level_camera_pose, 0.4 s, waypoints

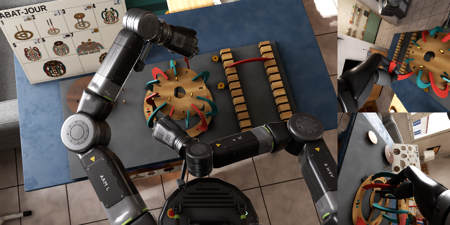R -12 1007 231, 9 84 53, -94 -10 32, 0, tips 14 38 124, 23 52 126, 6 53 125, -10 43 56, -22 42 51. L 40 898 441, 11 94 32, -95 0 32, 0, tips 15 -41 123, 24 -51 125, 6 -53 125, -10 -43 56, -22 -42 51. Base. Camera 1165, -1 96 27, 100 1 0
R497752308509584553406490532000t500500500i500500500m500500500r500500500l500500500 L510724360511594532405500532000t500500500i500500500m500500500r500500500l500500500 B500500500

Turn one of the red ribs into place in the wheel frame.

R497753308509584553406490532000t503517494i498490496m500493497 Lt499485494i500502499m499513493l501501501
